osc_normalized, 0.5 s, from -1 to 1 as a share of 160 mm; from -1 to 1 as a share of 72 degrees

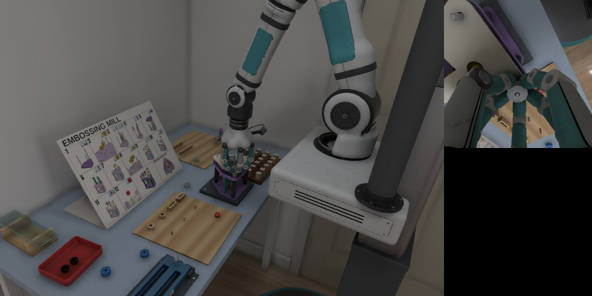R 375 -4 140, 0 0 -100, -13 99 0, 19, tips 0 -18 146, 17 -6 146, 11 13 146, -9 15 146, -18 -5 146. Base. Camera -65 792 686, 47 -75 -46, -83 -55 5

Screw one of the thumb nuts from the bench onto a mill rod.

[0.002, 0.000, 0.000, -0.002, -0.002, -0.018, 0.95, 0.000, 0.000, 0.000, 0.006, 0.001, 0.005, 0.000, 0.000, 0.000, -0.003, -0.002, 0.000, 0.009, -0.011, -0.001, 0.000, 0.000, 0.000]
